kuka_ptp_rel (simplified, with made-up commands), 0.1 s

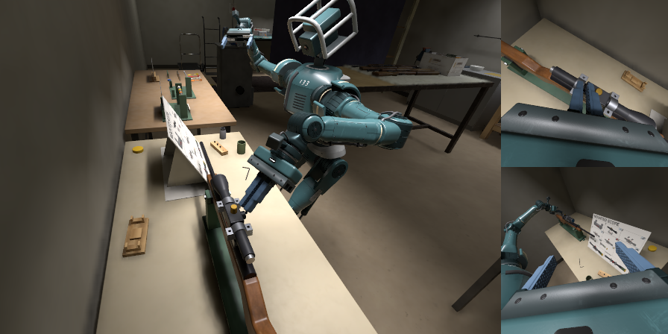R joints 75 84 -24 121 -47 65 -4, 343 -219 472, 46 81 -36, 85 -52 -8, 110. L joints 128 79 -120 79 -100 56 22, 552 606 273, 67 24 -70, 34 -94 0, 7. Torso joints 332. Base. Camera 699 972 629, -31 -77 -55, -94 33 7

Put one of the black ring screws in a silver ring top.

L: PTP_REL {A1 -1.64, A2 -1.63, A3 -0.11, A4 -2.39, A5 1.27, A6 -1.64, A7 -0.68}
L: GRIP(0.0)
